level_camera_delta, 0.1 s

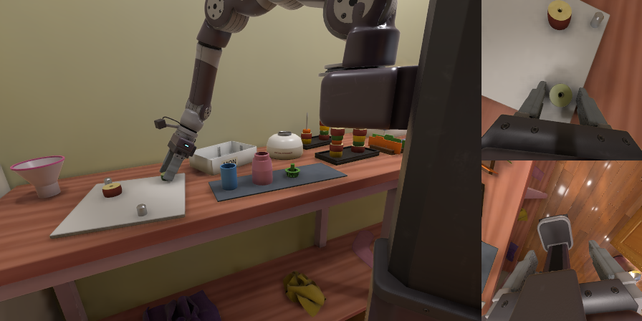R 623 33 552, 0 100 0, 87 0 -49, 94. L -244 251 675, -49 83 -24, -46 -1 89, 55. Base. Camera 1141, -2 31 95, 100 5 0

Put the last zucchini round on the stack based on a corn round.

R500500500 L500500500 B500500500
